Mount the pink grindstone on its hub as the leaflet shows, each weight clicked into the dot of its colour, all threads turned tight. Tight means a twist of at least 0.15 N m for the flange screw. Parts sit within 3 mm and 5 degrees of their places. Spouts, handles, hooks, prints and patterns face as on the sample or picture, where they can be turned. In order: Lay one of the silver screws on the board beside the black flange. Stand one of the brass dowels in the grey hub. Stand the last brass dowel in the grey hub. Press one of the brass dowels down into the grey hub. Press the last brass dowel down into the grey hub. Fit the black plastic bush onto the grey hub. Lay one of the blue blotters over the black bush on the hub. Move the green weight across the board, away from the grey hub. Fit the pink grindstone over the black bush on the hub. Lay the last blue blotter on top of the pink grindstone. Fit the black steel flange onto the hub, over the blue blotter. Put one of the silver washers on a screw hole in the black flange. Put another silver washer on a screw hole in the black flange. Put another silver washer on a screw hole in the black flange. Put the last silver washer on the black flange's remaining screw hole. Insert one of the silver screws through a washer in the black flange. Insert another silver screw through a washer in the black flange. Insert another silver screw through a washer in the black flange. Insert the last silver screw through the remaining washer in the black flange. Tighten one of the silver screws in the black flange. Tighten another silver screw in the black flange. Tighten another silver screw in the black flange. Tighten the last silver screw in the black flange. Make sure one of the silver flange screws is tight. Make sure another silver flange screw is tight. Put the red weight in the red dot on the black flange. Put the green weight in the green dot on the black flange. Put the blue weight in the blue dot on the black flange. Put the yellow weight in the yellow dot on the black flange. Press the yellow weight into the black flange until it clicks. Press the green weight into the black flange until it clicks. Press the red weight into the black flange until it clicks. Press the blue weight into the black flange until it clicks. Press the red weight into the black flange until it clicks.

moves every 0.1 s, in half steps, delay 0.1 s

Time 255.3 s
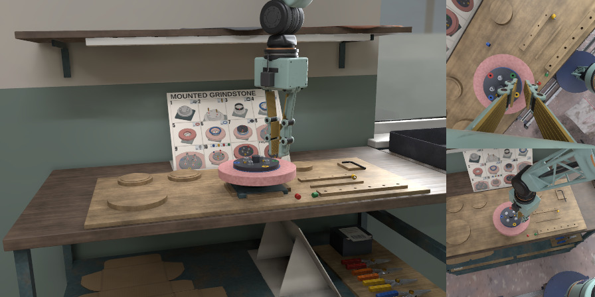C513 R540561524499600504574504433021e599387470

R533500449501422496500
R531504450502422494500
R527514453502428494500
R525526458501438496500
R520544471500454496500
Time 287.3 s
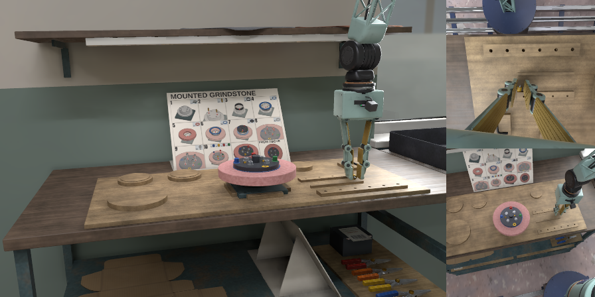C513 R598587549500600500400500492020e619395502

R500502500
R500502500500500500480
hold
hold
hold
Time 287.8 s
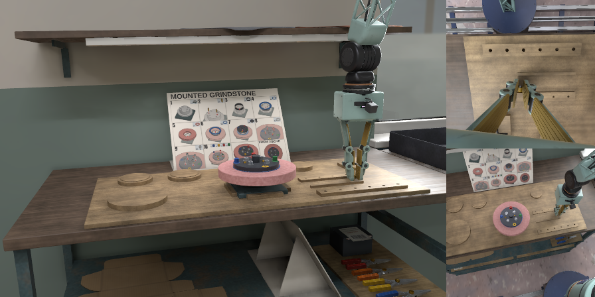C513 R598587549500600500400500492013e619396503

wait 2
R500494500
R500490500500502500500
R504482500500508500500
R508478501500518500500
R517486500500534500500
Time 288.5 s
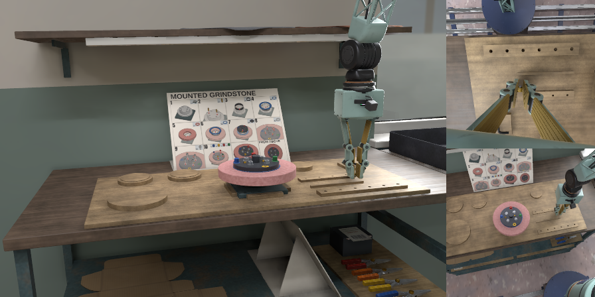C513 R599585549500600500400500494013e620395501

R523502501500550500500
R525516501500554500500
R522520500501550498500
R514518501501534498500
R508510501501516498500
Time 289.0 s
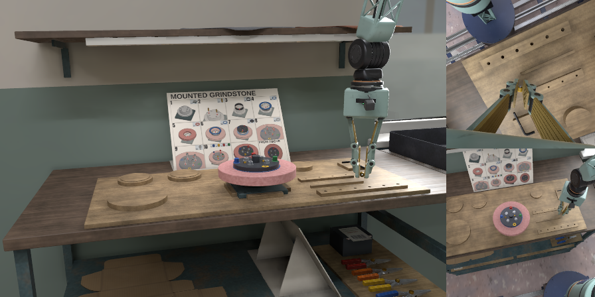C513 R604585549499600500405499531013e623395503

R504504501500506500500
R500500500
hold
hold
R500500500500500500510
R500500500500500500508
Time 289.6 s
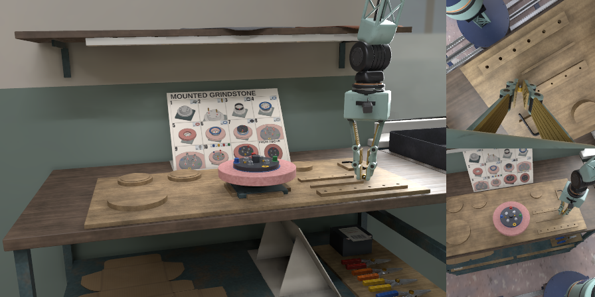C513 R605587550500600500409500543013e623395504

hold
hold
hold
hold
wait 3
R501494503
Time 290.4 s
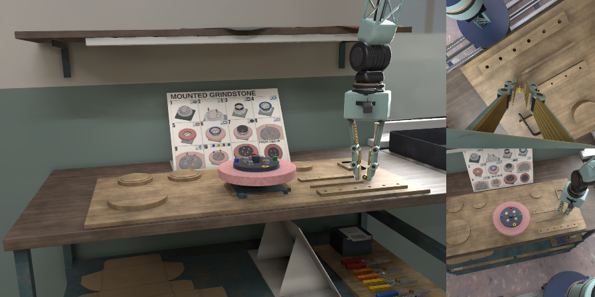C513 R605587550500600500409500543021e623395504

R503486510
R507470520
R511458528
R509458525
R505470519
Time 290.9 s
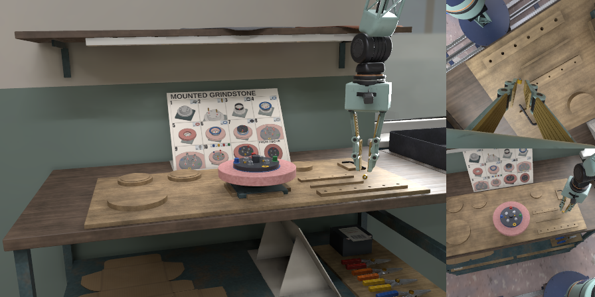C513 R607580554499600500410499543021e626393501

R503486510
hold
R499500502
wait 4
R500502500
R503508499
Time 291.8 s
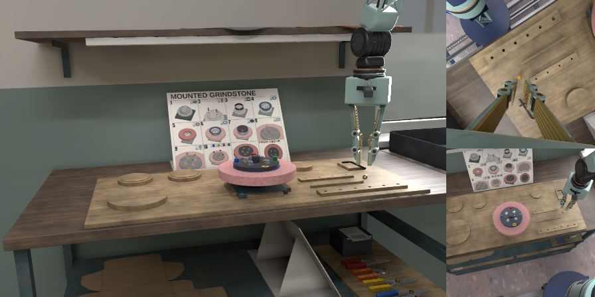C513 R607577556500600500409500542021e627391498

R503522499500498500500
R503534499500496500500
R503538497
R503536497501498498500
R501524498
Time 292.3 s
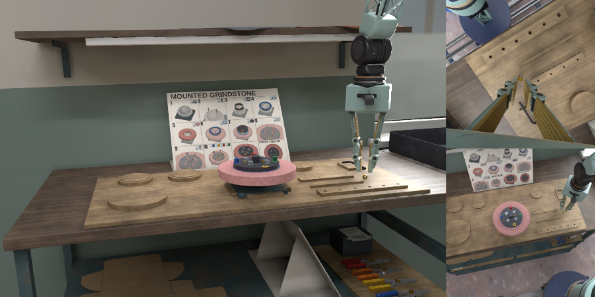C513 R608584556500600500409500541021e626395504

R500514500500498500500
hold
R500500500
hold
R500500500500500500479
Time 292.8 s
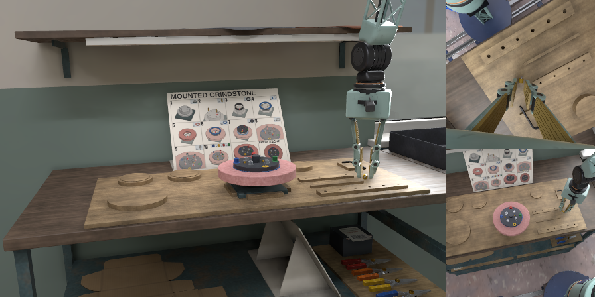C513 R608587555500600500408500540021e625397506

hold
hold
hold
hold
hold
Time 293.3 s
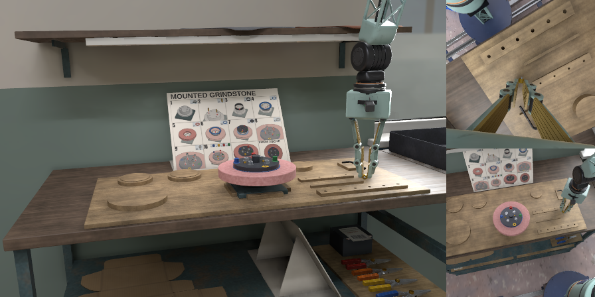C513 R608587555500600500408500540013e625397507

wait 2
R494494498
R488484493498502495500
R468464483494502487500
R450446474493502480500
R440438468493504474500
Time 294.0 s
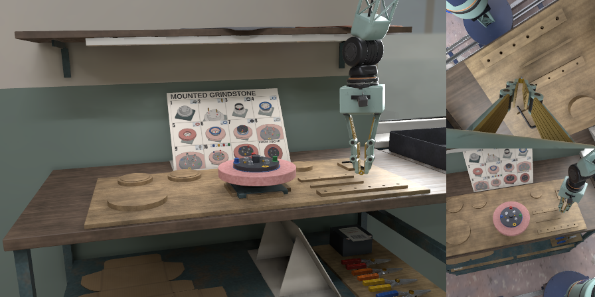C513 R603582553506600498409506541013e622395503

R435438468497504471500
R435442468498502471500
R437454469503502471500
R441468470505502470500
R441476470509500467500
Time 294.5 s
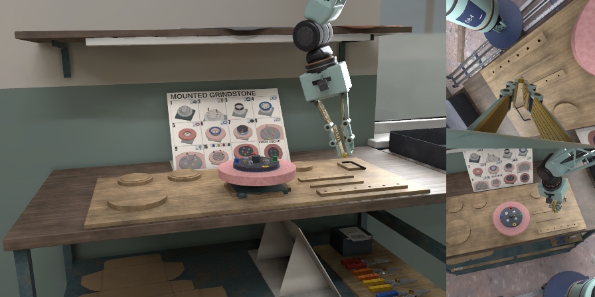C513 R589567545529596498414527543013e606392489

R441484470512500468500
R441492470519498469500
R441498470523496470500
R441500470527496470500
R440500472533494472500
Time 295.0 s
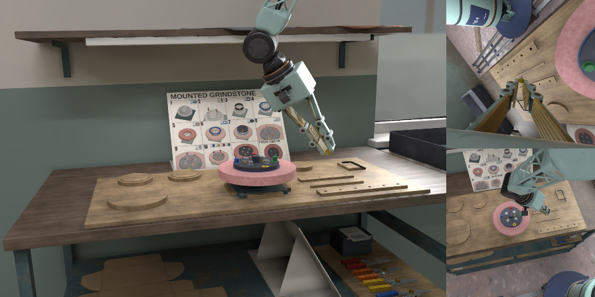C513 R571563537556581514424544549013e582399482

R440500472536492475500
R441500470537492476500
R438502471541488478500
R434502470547486480500
R433500467552482482500
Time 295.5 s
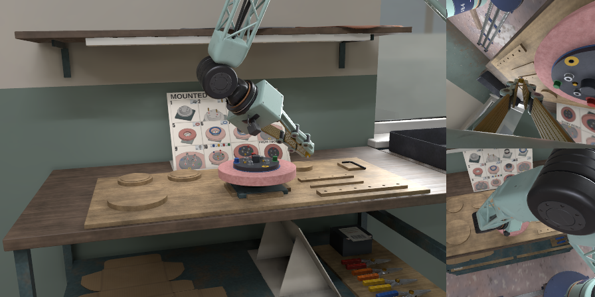C513 R555563529569557544430540559013e555412469

R430500466558478484500
R424500464563472488500
R420500462563468493500
R422504463561464498500
R435510468551466503500
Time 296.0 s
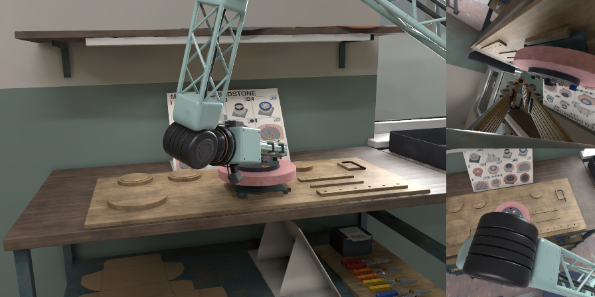C513 R535562519558518580419514556013e527433448

R459514479535476503500
R478512489518486503500
R493510497
hold
hold
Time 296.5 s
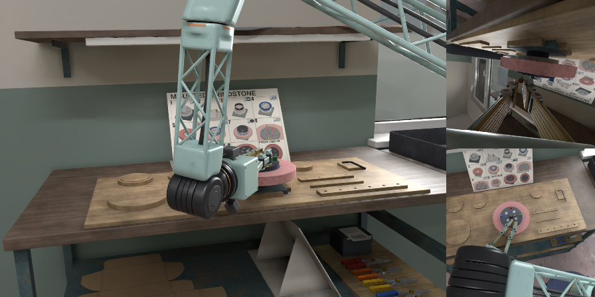C513 R527565515544500590410500544013e514450437

hold
hold
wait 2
R500504500
R500506500
R500512500
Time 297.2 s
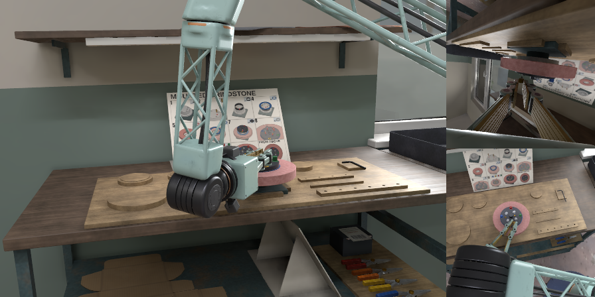C513 R527565515545500590410500545013e514450437

R502516501
R499514502
R500508500
hold
hold
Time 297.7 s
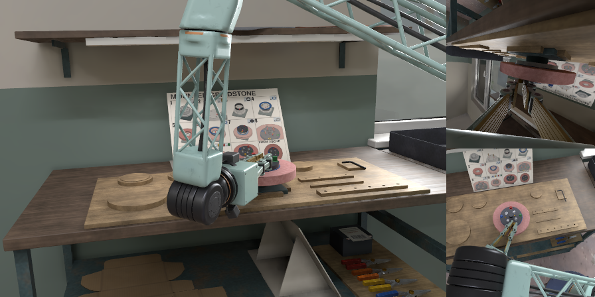C513 R527568515545500589411500545013e512453437

R500502500500500500510
R500502500500500500507
hold
hold
R500498500
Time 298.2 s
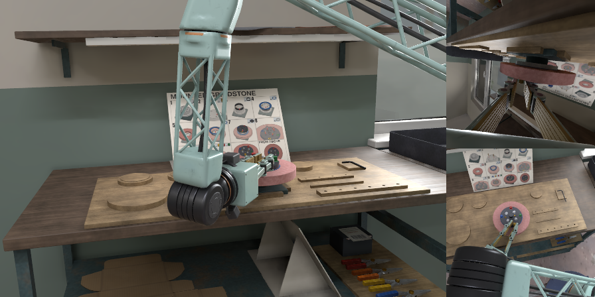C513 R527569515544500590410500544020e512453437

R500492500
R499484502
R499466504499504508500
R499452508498510521500
R500454517497522540500
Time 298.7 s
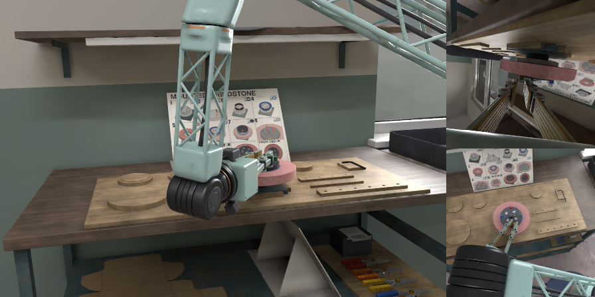C513 R527565516545501589411498545020e515449438

R500468526497532557480
R501484530497542572500
R500496528497546578500
R498502527498548577500
R499500523499550575500
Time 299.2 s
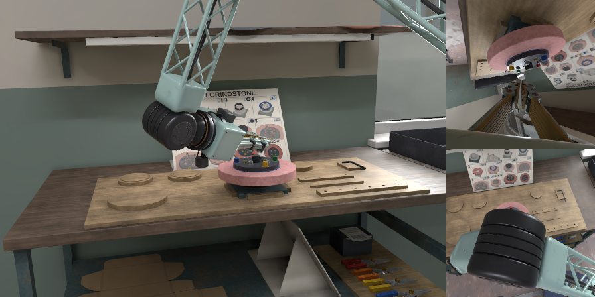C513 R527558522562533571442458570000e532428449

R501502520500552571500
R503500514501554569500
R502502512500556565500
R505500509500558560500
R505502504500560556500
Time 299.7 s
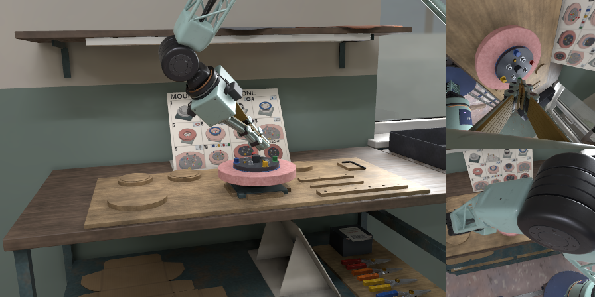C513 R527558526556572541516442580000e553411462

R506500500500562554500
R506500496499564551500
R508502490499564547500
R507502488498564544500
R508502484497566540500
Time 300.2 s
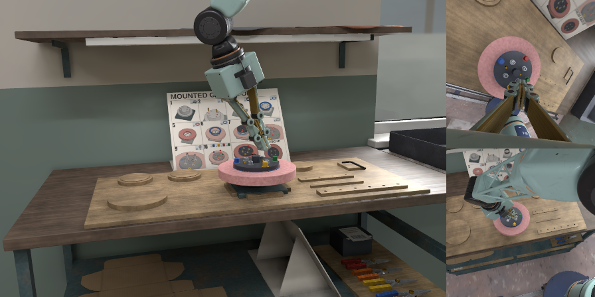C513 R528558526533593516579464550000e574399469

R512506481496566537500
R511514477495564535500
R511520478493556528500
R510524480494546521500
R505520487497530514500
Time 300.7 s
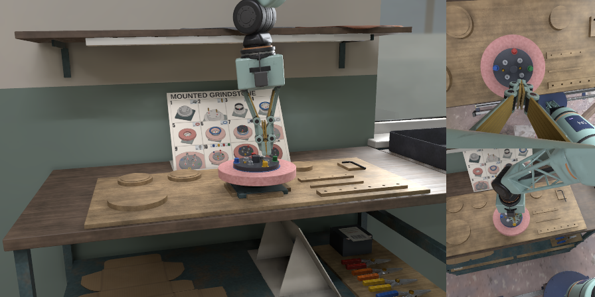C513 R530560522508600503600492499000e590391471

R504510491498514506500
R501508496497504501500
R501508498
R501512498
R500516500
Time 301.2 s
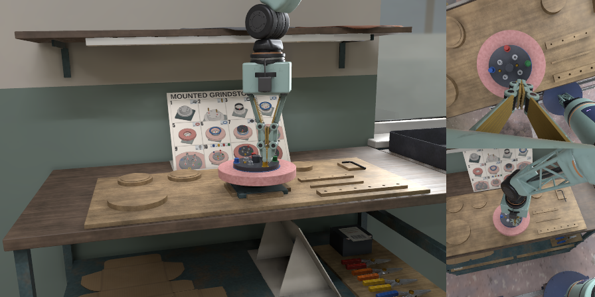C513 R531564519500600500598500480000e592391472

R500520500
R500526500
R500528500
R500530500
hold
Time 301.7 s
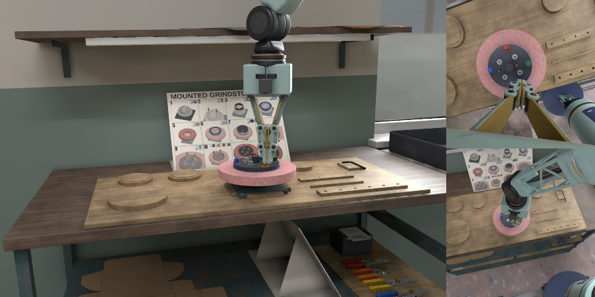C513 R531565519499600500598501480000e591391472

hold
R500516500
R500502500501500498521
R500496500
R500490500
R496486500
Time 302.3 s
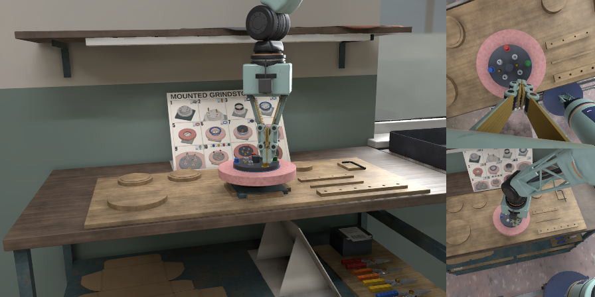C513 R531565519500600500598500480000e592391472

R493488502
R490504503
R493520502
R496522500
R500514500
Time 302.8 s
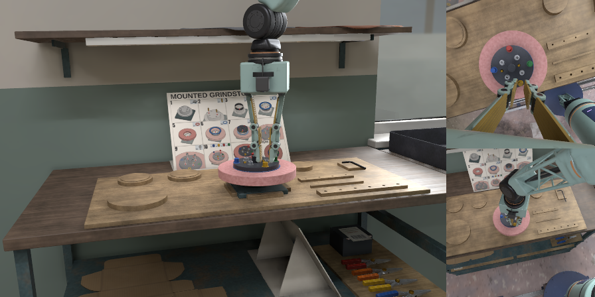C513 R529565520500600500598500480021e590391472

hold
hold
hold
R500500500500500500479
hold
hold
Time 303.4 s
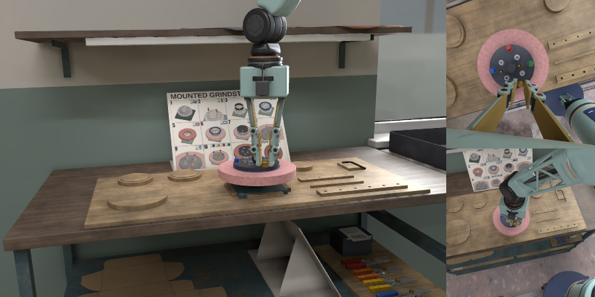C513 R529567520500600500598500480021e590392473

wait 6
R500498500
hold
hold
hold
hold
hold
R500496500
hold
hold
R500496500500500500510
R500496500500500500508
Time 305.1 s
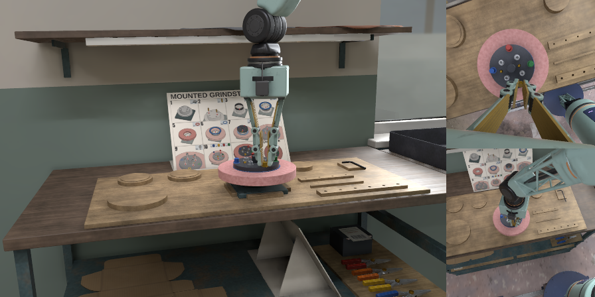C513 R529567520500600500598500480012e590392473

hold
hold
R500498500
R500494500
R503484503
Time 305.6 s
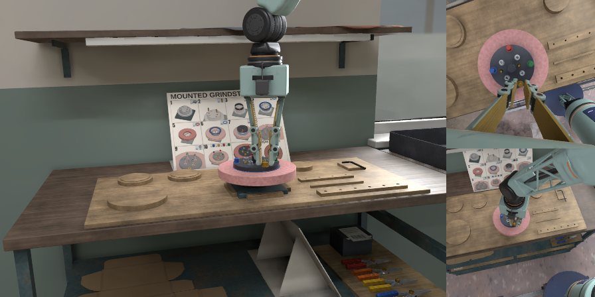C513 R529566520500600500598500480021e590392472

R507472509
R516472524
R527486541
R535504553498500499479
R537514553
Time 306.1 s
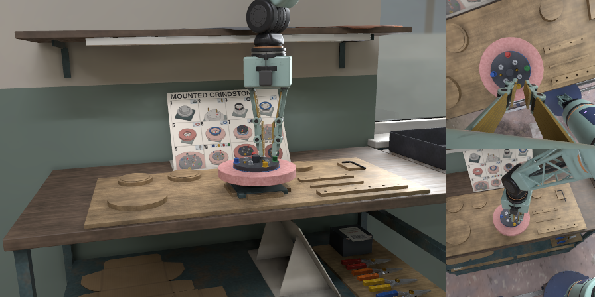C513 R532561525500600500598500480021e594390473

R530518544
R518512524
R507506509
R503506503
R502510501
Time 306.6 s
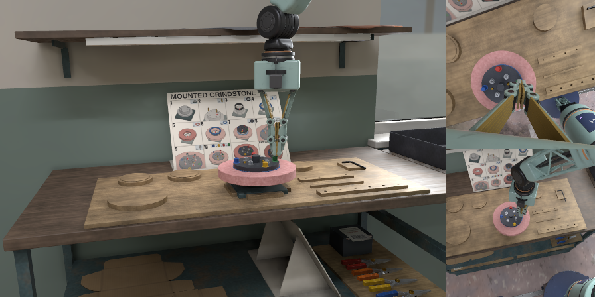C513 R539564534499600499598500480000e596392479

R501512498
R500516500
R500522500
R500526500
R498528499
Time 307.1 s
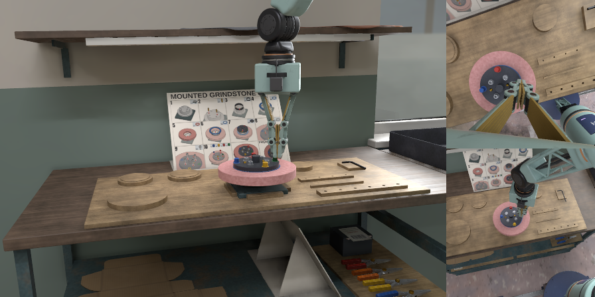C513 R539565534500600500598500481000e595392480

hold
hold
R500514500
R500500500501500498521
R498494499
R498488499
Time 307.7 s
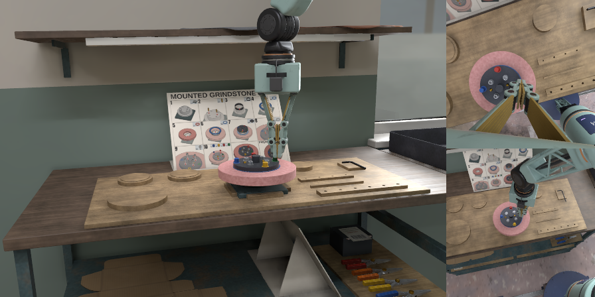C513 R539565534500600500598500481000e595392479

R496484500
R493488502
R492504503
R492520503
R496522500
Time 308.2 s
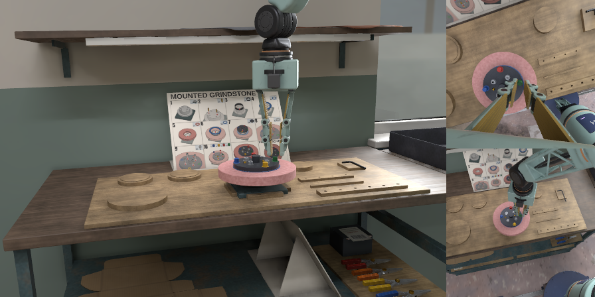C513 R538564534500600500598500480021e595392479

R498514499
R500506500499500502500
R500502500
hold
R500500500500500500479
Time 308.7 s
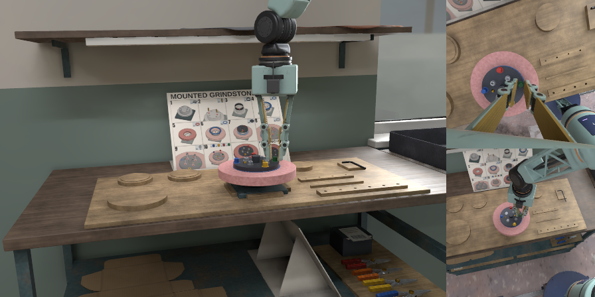C513 R537567534500600500598500481021e593393481

R500500500
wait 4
R500498500
R500496500
hold
hold
hold
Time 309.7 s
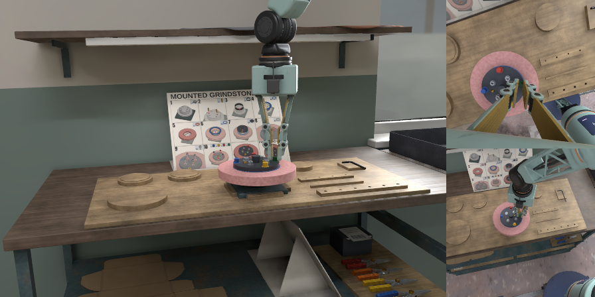C513 R537567534500600500598500481013e594393481

R500496500500500500510
R500496500500500500507
hold
hold
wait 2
R500498500
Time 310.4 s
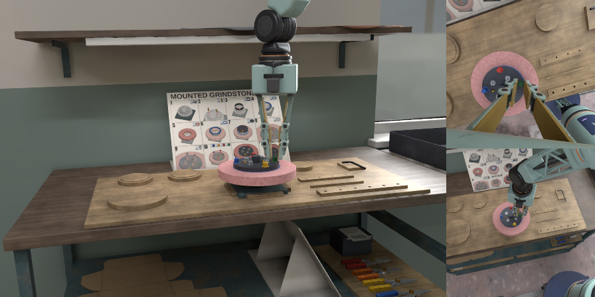C513 R537566534500600500598500481020e594393480

R500492500
R495480502
R488466508
R473466519
R454482536
